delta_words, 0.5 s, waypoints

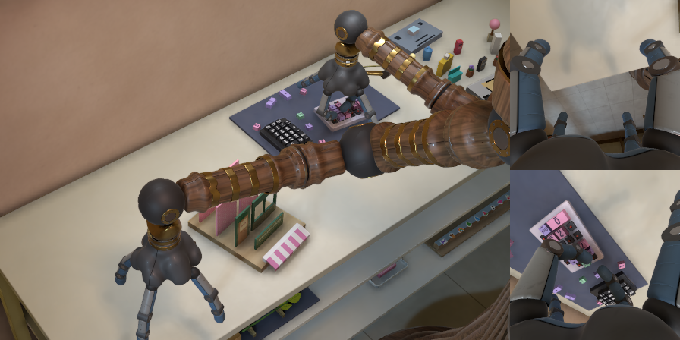R 268 1411 1595, 0 100 -1, -72 -1 -69, 20, tips 0 -20 163, 146 0 158, 0 20 163, -143 0 160. L -131 1312 921, 0 100 0, 39 0 92, 195, tips 0 110 179, 110 0 179, 0 -110 179, -110 0 179. Base. Camera 1469, 2 72 70, 100 -3 0

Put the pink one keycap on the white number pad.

R left 34 down 6 near 52 ccw 52 open 1t500500500i500500500m500499500r496500496 L right 0 tipaway 0 B500500500
